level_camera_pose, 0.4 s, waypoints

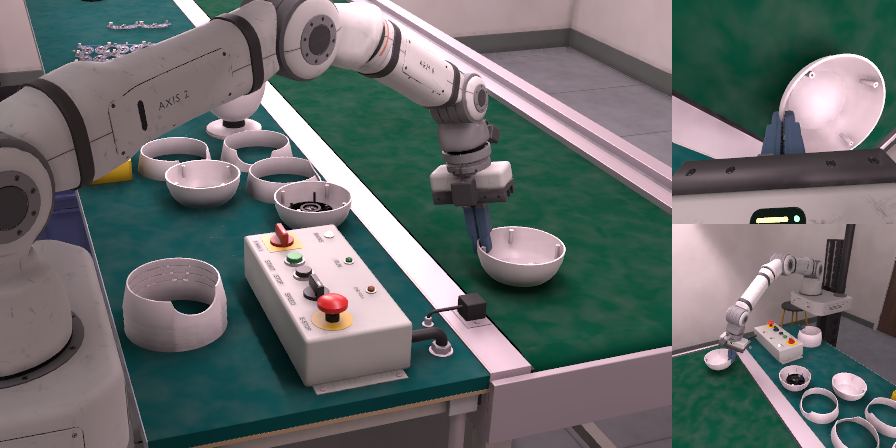R 227 663 1326, 22 97 -11, 88 -24 -41, 2. Camera 1468, 1 43 90, 100 -1 0
R557666581522597489588476459002

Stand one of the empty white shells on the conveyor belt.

R557668581522597489588476460000
